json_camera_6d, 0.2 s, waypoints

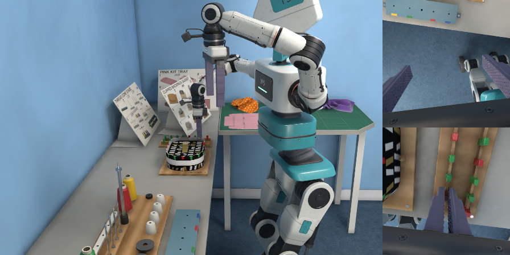R 45 50 2051, 4 94 34, 10 -34 93, 7. L 76 -97 1236, 4 94 34, -18 -32 93, 128. Base. Camera 790, -4 -94 -34
{"right": {"position": [0.045, 0.050, 2.051], "rotation": [-0.993, 0.006, 0.114, 0.105, -0.340, 0.935], "gripper": 0.007}, "left": {"position": [0.076, -0.097, 1.236], "rotation": [-0.983, 0.099, -0.154, -0.178, -0.325, 0.929], "gripper": 0.128}, "base": [0.000, 0.000, 0.000]}

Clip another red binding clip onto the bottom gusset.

{"right": {"position": [0.035, 0.026, 2.031], "rotation": [-0.994, 0.006, 0.114, 0.105, -0.340, 0.935], "gripper": 0.000}, "left": {"position": [0.076, -0.097, 1.236], "rotation": [-0.983, 0.098, -0.154, -0.178, -0.325, 0.929], "gripper": 0.128}, "base": [0.000, 0.000, 0.000]}
